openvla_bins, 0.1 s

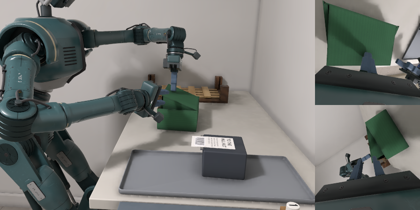R 20 -28 1077, 55 -9 83, -33 89 32, 30. L 63 -67 1216, -5 100 1, -16 1 -99, 0. Base. Camera 410, 2 -96 -28

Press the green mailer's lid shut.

130 129 121 129 138 111 69 126 134 130 128 128 128 0 128 128 128
